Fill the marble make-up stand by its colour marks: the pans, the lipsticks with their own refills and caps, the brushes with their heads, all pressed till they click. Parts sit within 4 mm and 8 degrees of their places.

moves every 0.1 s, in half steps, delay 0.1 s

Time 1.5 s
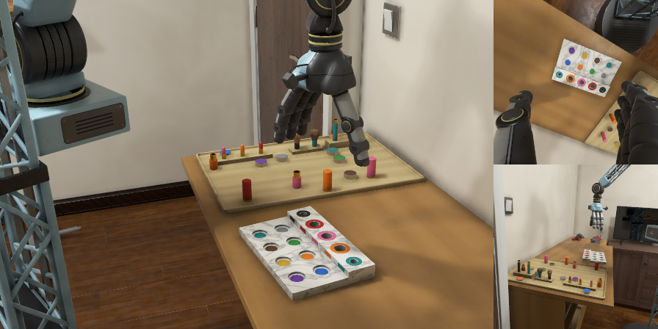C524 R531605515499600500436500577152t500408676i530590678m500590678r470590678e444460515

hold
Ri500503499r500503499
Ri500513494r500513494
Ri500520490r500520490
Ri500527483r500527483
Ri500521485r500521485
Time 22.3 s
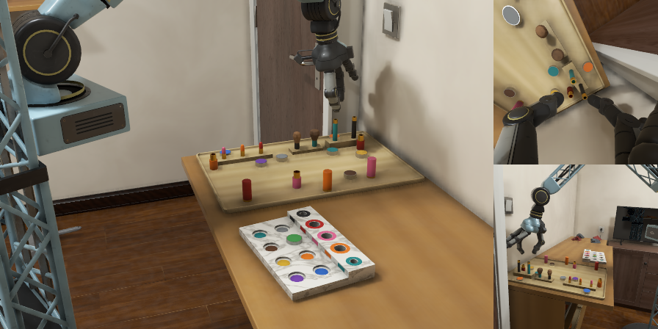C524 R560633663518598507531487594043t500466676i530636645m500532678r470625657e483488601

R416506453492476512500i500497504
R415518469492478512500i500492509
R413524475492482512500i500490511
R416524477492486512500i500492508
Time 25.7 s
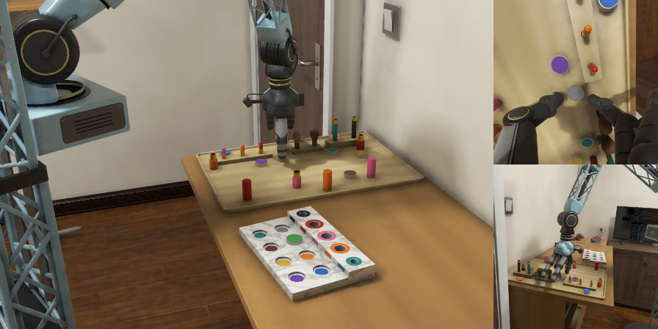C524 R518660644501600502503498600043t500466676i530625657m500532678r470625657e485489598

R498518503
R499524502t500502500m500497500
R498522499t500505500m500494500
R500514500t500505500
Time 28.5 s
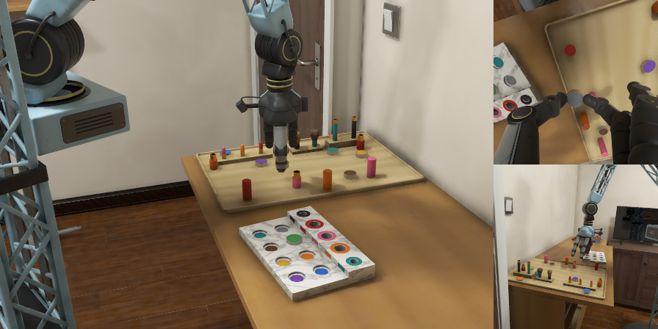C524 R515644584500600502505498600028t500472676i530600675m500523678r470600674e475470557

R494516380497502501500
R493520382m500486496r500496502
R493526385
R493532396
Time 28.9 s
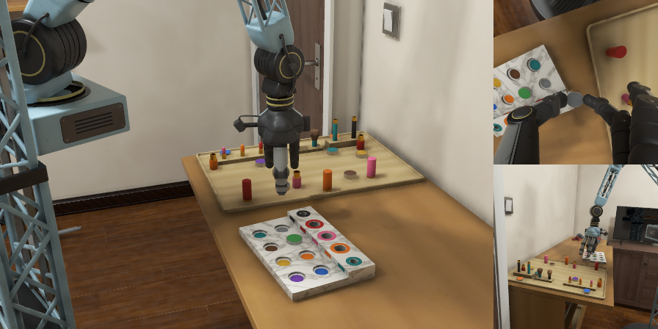C524 R513647560500600502506498600028t500472676i530600675m500523678r470596676e474471542

R495536415
R496534445
R498530467
R500520486
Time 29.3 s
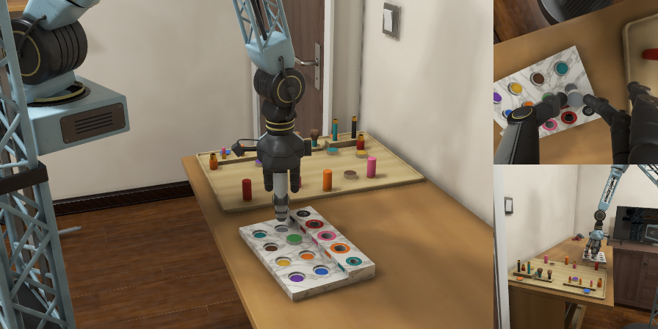C524 R512654544500600502506498600028t500472676i530600675m500524678r470595676e476476531

R499512497
hold
hold
R500500500500502500500
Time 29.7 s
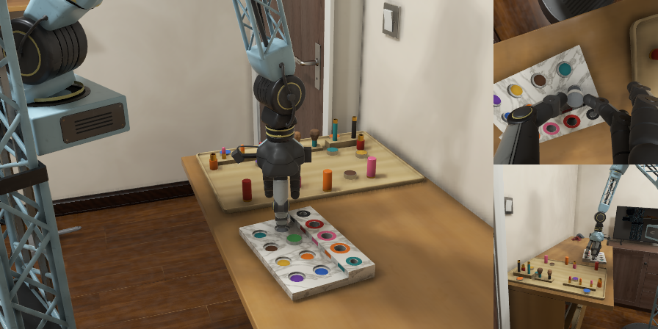C524 R512657543500600501506499600028t500472676i530600675m500524678r470595676e478478531

hold
hold
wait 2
R500510500
R499520502497500501500
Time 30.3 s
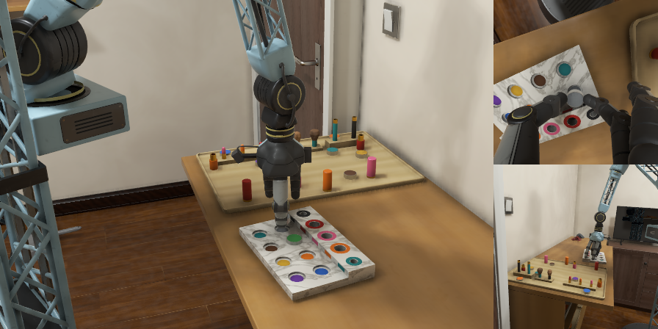C524 R512657543500600502507498600028t500472676i530600675m500524678r470595676e478478531

R499524502
R499518502t500507498m500489497
R497510501t500502499m500496499
R500506500t500499500m500501500
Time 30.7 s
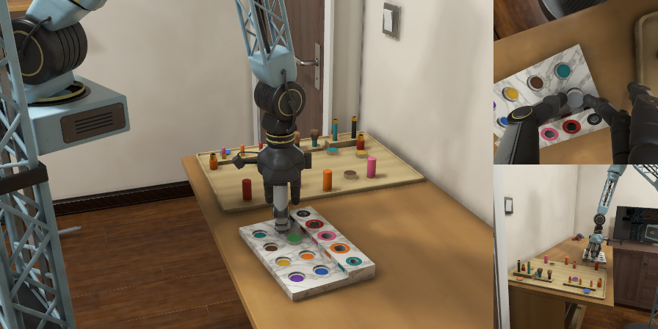C524 R512661543500600500507500600028t500472676i530600675m500524678r470595677e482481534

hold
Rt500499500m500501500
Rt500499500m500501500
Rt500496500m500503500
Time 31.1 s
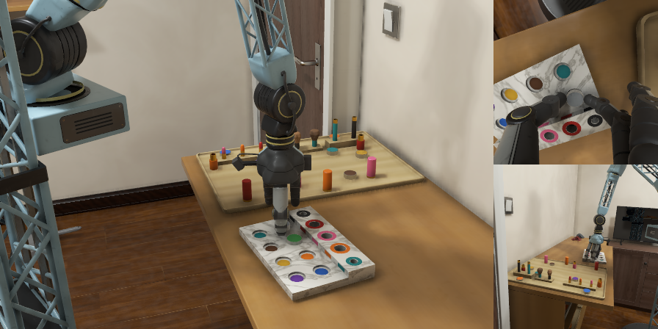C524 R512661543500600500507500600031t500471676i530600675m500525678r470595677e482481534

Rt500494500i500508495m500507500r500510495
Rt500493500i500514491m500507500r500517491
Rt500494500i500515490m500507500r500521487
Rt500495500i500515489r500518487
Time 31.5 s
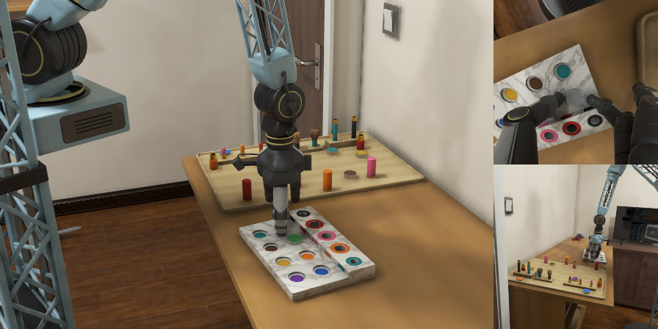C524 R512661543500600500507500600042t500466676i530609669m500531678r470608670e482481534

R500498500t500499500i500513489m500502500r500514489
R499488502502500501500t500502500i500509493m500496499r500508493
R500478507503500499500t500507499i500500501m500490498r500499501
R501476520508500498500t500510498i500492506m500485496r500493506
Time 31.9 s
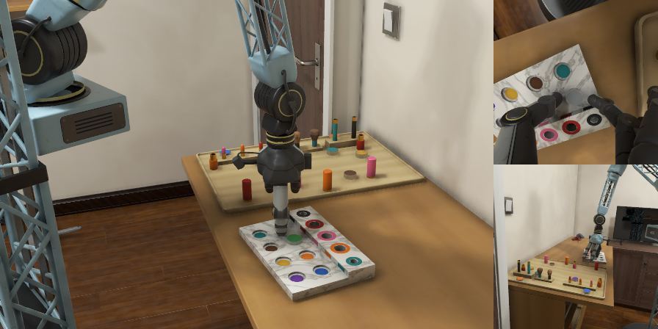C524 R512660544499600501507499600043t500465675i530624657m500531677r470623658e481481533

R504482534513500499500t500501500i500501499m500502501r500502498
R505494535513500499500t500498501
R504504529511500498500
R502516518
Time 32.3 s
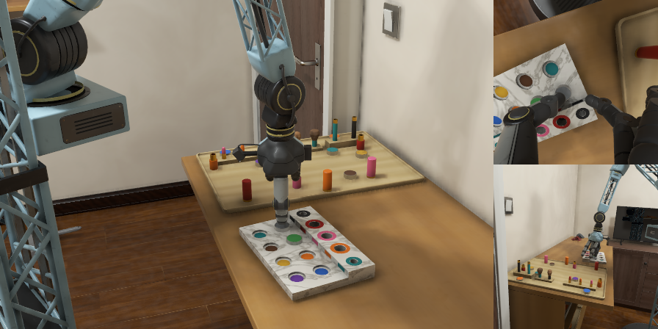C524 R513657550500600508507492599038t500468675i530623658m500529678r470623658e478479527

R500524507
R500528500
R499536502
R501534503t500496502
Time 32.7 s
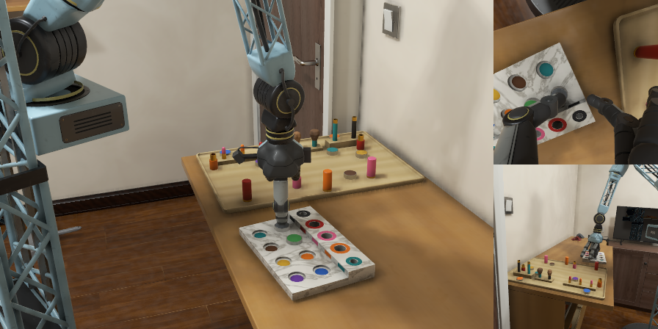C524 R513659551501600508507492599037t500470674i530624657m500531678r470625657e480481527

Rt500494504
hold
Rt500492505
Rt500491505
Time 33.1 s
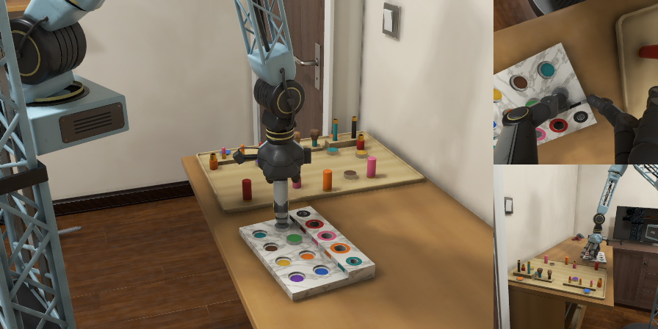C524 R513660550501600506508494600036t500471673i530624657m500531678r470625657e481481531

R501520506t500490506
R499508504t500490506
R501486503t500490505
R501462506508496498500t500490504m500501500
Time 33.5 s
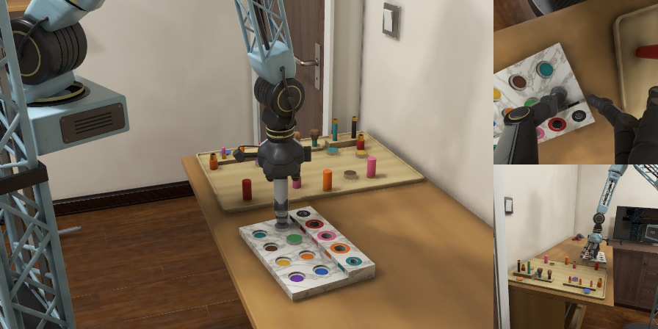C524 R513659551501600507507493599040t500468676i530624657m500531678r470625657e480480531

R509434523506490499500t500495501
R517420550503480499500t500503498
R528428577502470501500t500505497
R535444591500464500500
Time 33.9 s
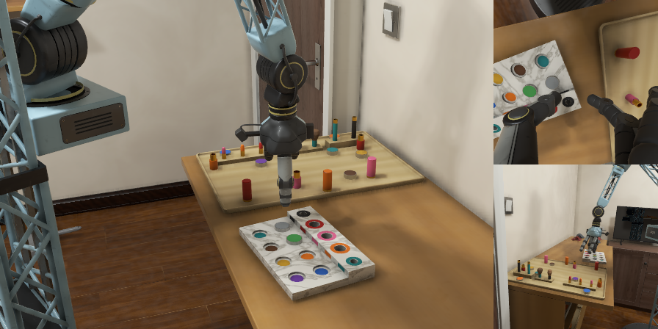C524 R515646558500600509498491600046t500462678i530624657m500532678r470625657e472474526

R538460598500460500500
R539468603498460499500e521510526
R537476602497460501500e527516528
R537480600498460499500e533520534
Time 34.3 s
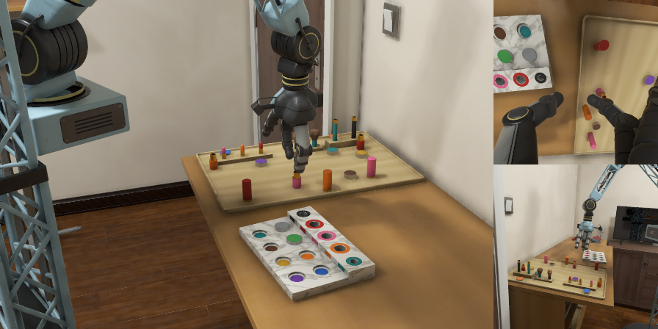C524 R523637578498600508470492595043t500465676i530624657m500532678r470625657e472473531

R537484602500460500500e536522536
R538486601500460500500e539526536
R537492600498460499500e541532540
R538492601499460497500
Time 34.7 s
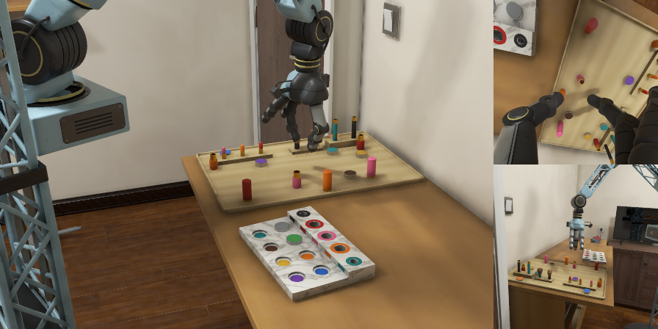C524 R530634598496600506444493583043t500465676i530624657m500532678r470625657e480477539

R535496601499460497500
R535496601499460497500
R537500600499460497500
R538502601499460497500
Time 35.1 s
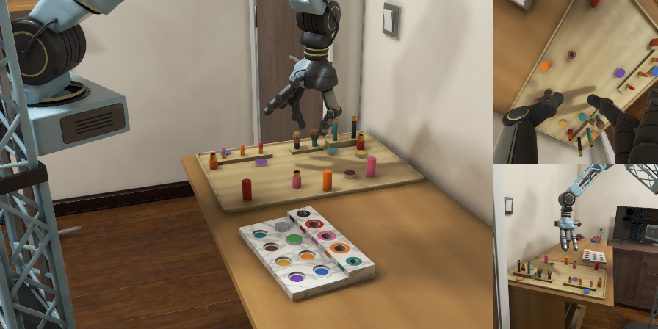C524 R538633619496600504423494563043t500465676i530624657m500532678r470625657e488485548

R537504600499462497500
R537506600499462497500
R535508601499460497500
R537512600499460497500
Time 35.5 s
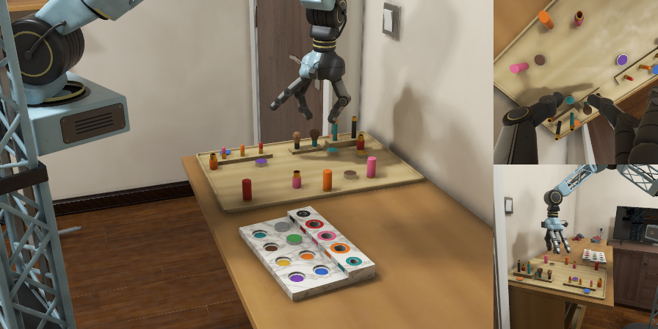C524 R545634639496600502408495540043t500465676i530624657m500532678r470625657e496495559

R537516600499460497500e536564558
R535518598501460496500
R535524598501460496500
R535532598501460496500
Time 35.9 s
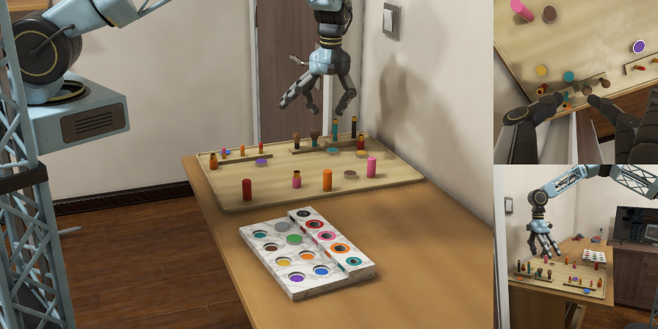C524 R553637659496600500401496511043t500465676i530624657m500532678r470625657e504508572

R536544597499462497500
R533556587502466497500
R522568563502476497500
R511574534502486497500
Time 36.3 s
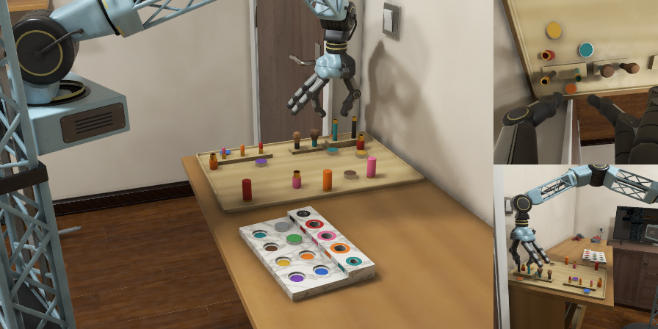C524 R560647678497600500401497485043t500465676i530624657m500532678r470625657e508524588

R504562512e509544516
R502546501e508530503
R501524498e504514498
R499512497
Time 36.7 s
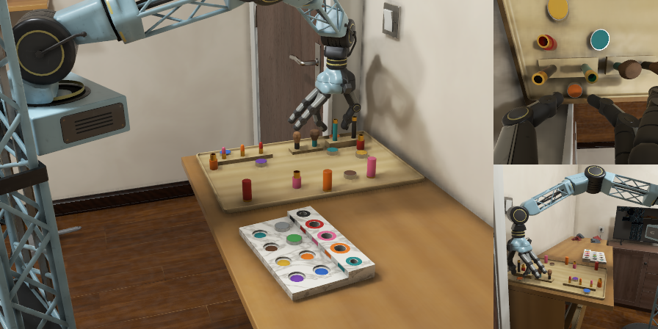C524 R561658681498600500402498482043t500465676i530624657m500532678r470625657e510535593

hold
hold
R500500500
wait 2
R501504498
R503510495498502499500
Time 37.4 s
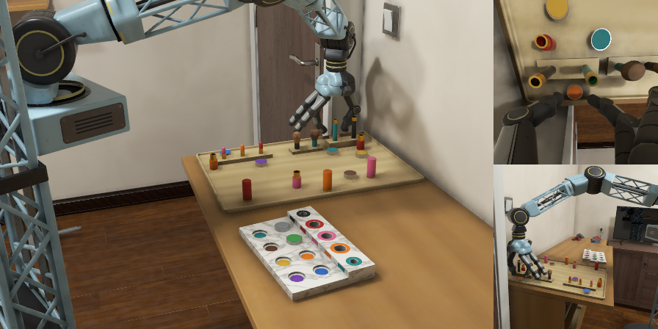C524 R560659681498600500402498482043t500465676i530624657m500532678r470625657e510536593

R503520495
R501526498t500502500m500498500
R500522500t500505500m500495500
R500514500t500505500
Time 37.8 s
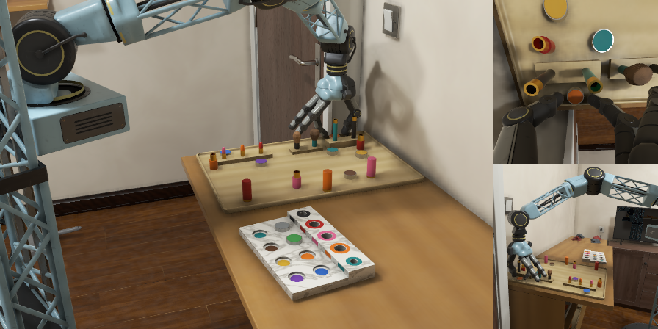C524 R561663680499600500402499483043t500466676i530624657m500531678r470625657e510538593

R500506500t500505500m500495500
Rt500505500m500495500
Rt500505500
Rt500503499m500497499r500499501
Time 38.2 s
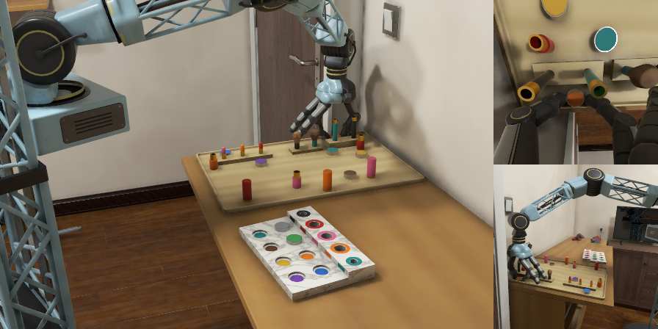C524 R561664680499600500402499483032t500470676i530624657m500526678r470625657e511539594

Rt500506498i500495504m500492497r500495504
Rt500509497i500493506m500486495r500493506
Rt500509497i500492506r500492506
R498494499t500510497i500492506m500486496r500492506
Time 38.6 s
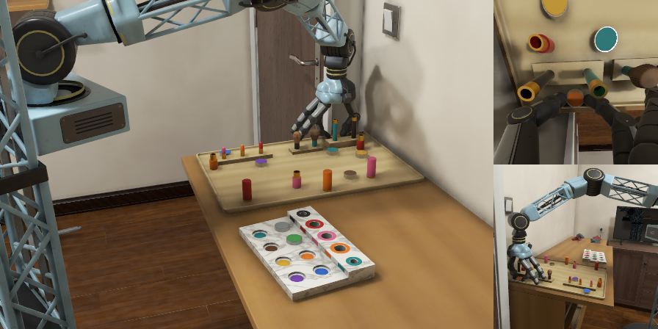C524 R561665680499600500402499483028t500472676i530619661m500524677r470620661e511538594

R498482499i500492506r500492506
R500460500i500492505r500492505
R500440500i500492505r500492505
R502418501i500492505r500492505
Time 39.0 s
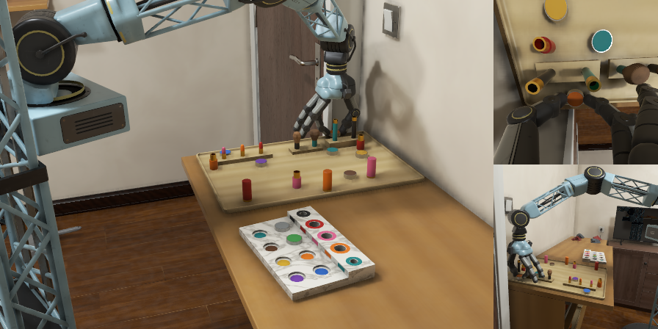C524 R561659680499600500402499483028t500472676i530609669m500524678r470610668e510536593

R498406496i500492505r500492505e492450480
R491414470499504502500i500492505r500492505
R485434437499510502500i500493503r500492504
R481460407499514502500
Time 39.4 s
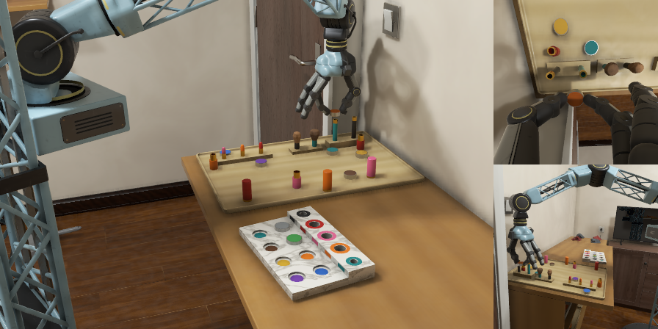C524 R560642676499600499401499484028t500472676i530600674m500524678r470600674e508525588

R478478393500514500500
R475492387502514501500i500498501r500498501
R472494387501516503500
R472496387499516502500e481454417
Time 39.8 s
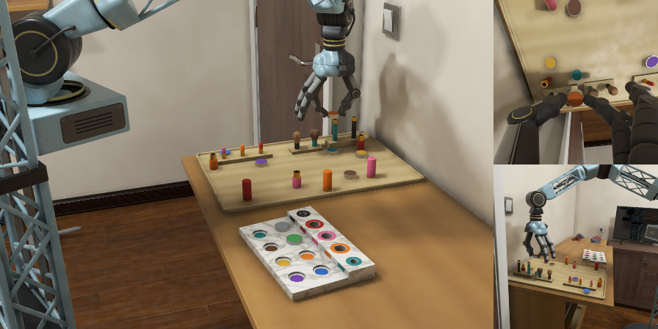C524 R555638655499600500400499494028t500472676i530596676m500524678r470596676e505511572

R473496390499516502500
R474498388499516502500
R475498387499516502500
R474502388499514502500
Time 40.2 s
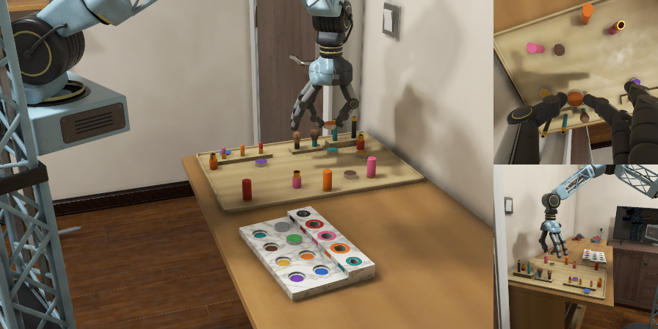C524 R550638632499600500400499506028t500472676i530595676m500524678r470595676e500501556

R474502388499516502500
R474504388501516503500
R474504388501516503500e466472429
R474504388500514500500e464474432
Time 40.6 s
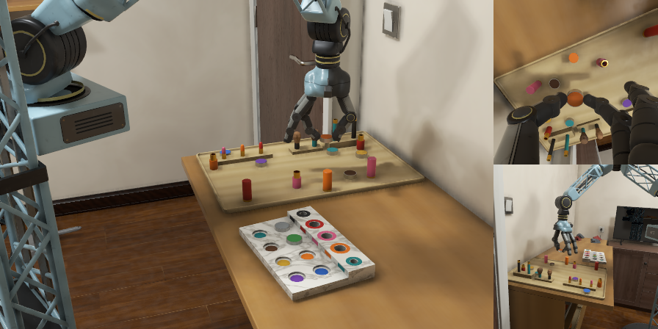C524 R545638609499600500401499517028t500472676i530595676m500524678r470595676e494493542

R474506388500514500500
R474506388499516502500
R475508387499516502500
R474508388499516502500
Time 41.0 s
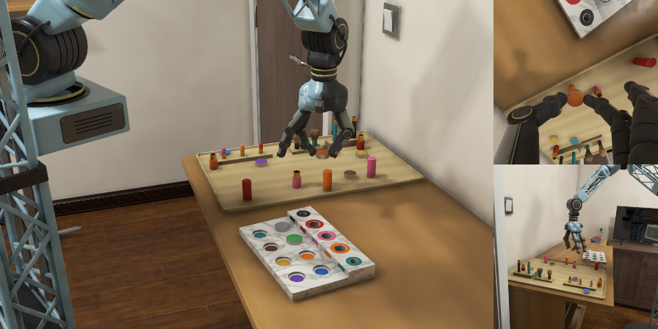C524 R539639586499600501404498528028t500472676i530595676m500524678r470595676e486488529

R473508390500516500500
R474510388499516502500
R474512388499514502500e463492444
R474514388499514502500e464496442
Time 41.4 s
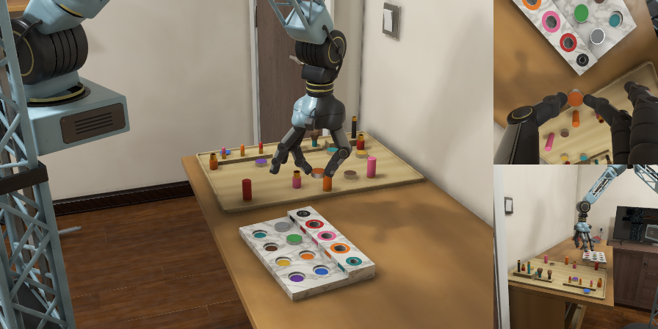C524 R534641564498600501408498538028t500472676i530595676m500524678r470595676e478484518

R474516388498516499500e463496444
R474518388498516499500e465498448
R473522390500516500500
R473526393499514502500
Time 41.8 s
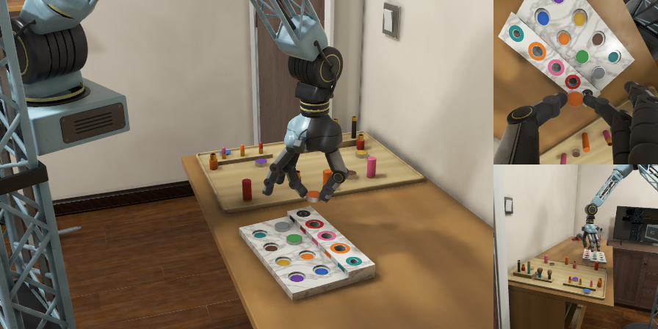C524 R529645541499600501412499548028t500472676i530595676m500524678r470595676e471483506

R476528397499514502500
R478532411498512499500
R483534426498512499500
R488532451
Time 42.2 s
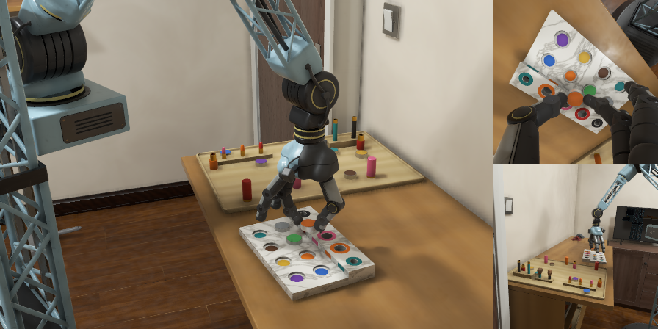C524 R524651521499600501417498556028t500472676i530595676m500524678r470595676e466486496

R495528472500504500500
R496520488
R499510497
hold
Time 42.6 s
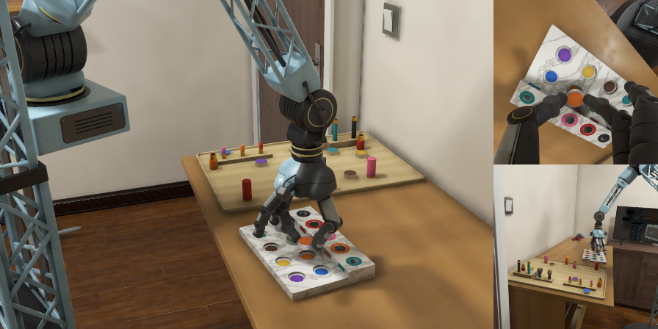C524 R523656515499600501419498559028t500472676i530595676m500524678r470595676e466489492

hold
hold
hold
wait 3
R501512498498500499500
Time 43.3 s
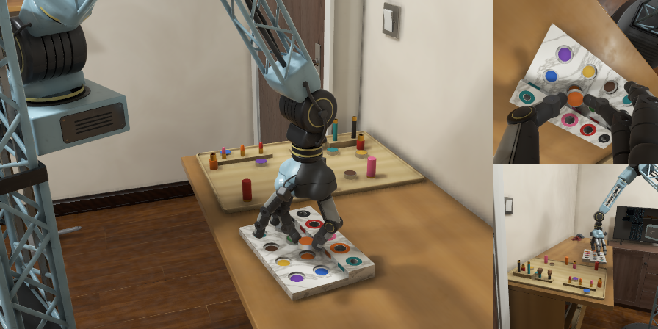C524 R523656516499600501419498558028t500472676i530595676m500524678r470595676e467490493

R501524498
R501526498499500497500
R500516500t500507498m500490497
R500508500t500502499m500496499
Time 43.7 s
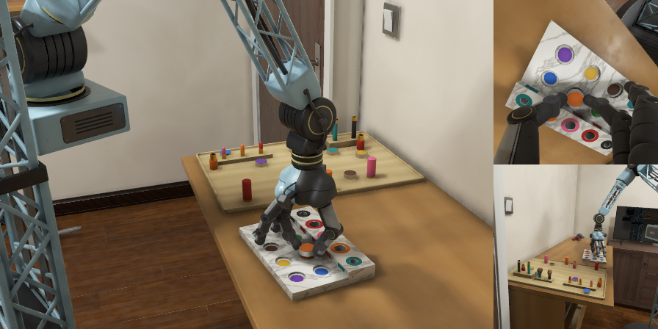C524 R524660515500600500419500558028t500472676i530595676m500524678r470595676e469491494

Rt500499500m500501500
R500502500
Rt500499500m500501500
Rt500499500
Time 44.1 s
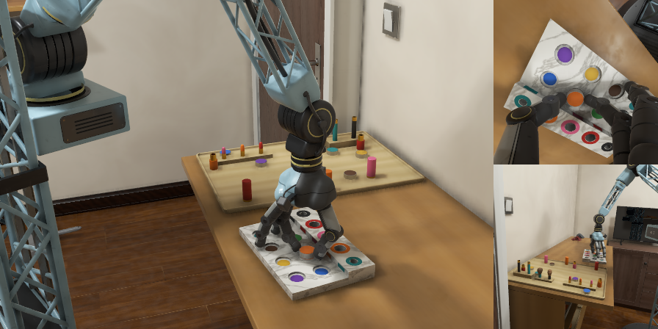C524 R524661515500600500419500559031t500471676i530595676m500526678r470595676e470492494

Rt500497500m500503500
Rt500496500m500504500
Rt500497500
Ri500512494m500503500r500512494
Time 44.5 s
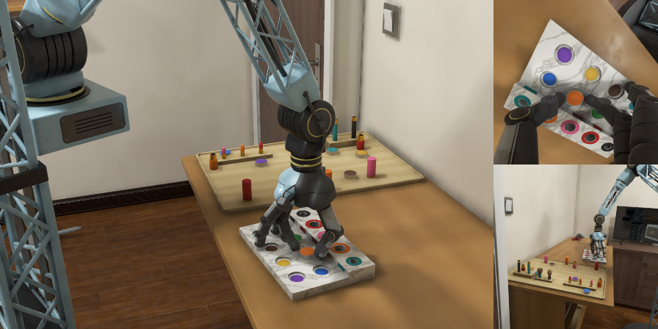C524 R524661515500600500419500558037t500468676i530595676m500529678r470595676e470492494

Ri500519489r500517491
R500498500i500519489r500517490
R499488502i500515489r500514490
R495478504501500503500i500511491r500512491
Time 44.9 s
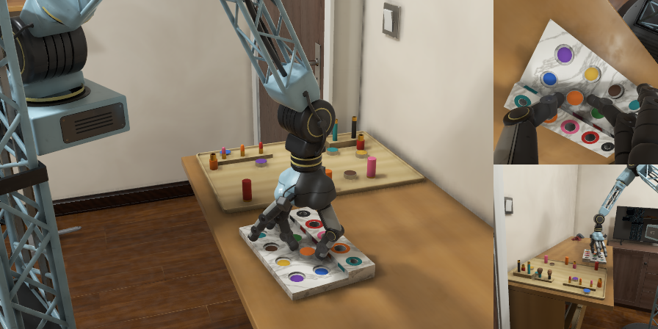C524 R524661515500600500419500558040t500467676i530614666m500531678r470612667e470492494

R482476512504500508500i500508493r500510492
R472482520508500510500
R471494521508500510500i500503498r500502498
R475504519507500507500i500502499r500503497
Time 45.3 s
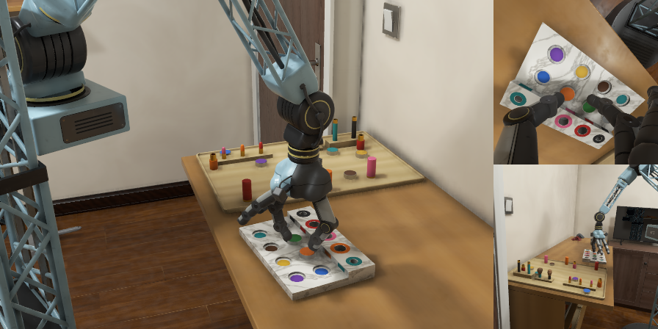C524 R520657518495600503419494558040t500467676i530623658m500531678r470622660e466490492

R485518512506500506500
R493524503r500504496
R500528500e513524492
R499532502t500498501r500504496e516526494
